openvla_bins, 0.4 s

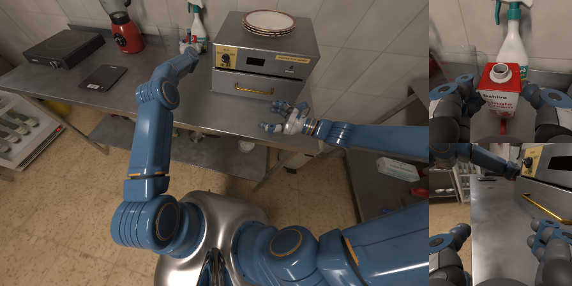R 212 -102 540, -81 -36 46, 56 -71 43, 85, tips 0 -55 116, 15 53 117, -15 53 117. L -125 -532 774, -6 -78 62, 100 -6 2, 47, tips 0 36 116, 16 -35 117, -15 -32 117. Camera 495, 0 -52 -85

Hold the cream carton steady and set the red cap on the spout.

128 128 128 128 128 128 191 128 128 128 128 128 128 128 128 128 128 137 121 115 125 123 72 128 128 128 127 128 128 128 128 128
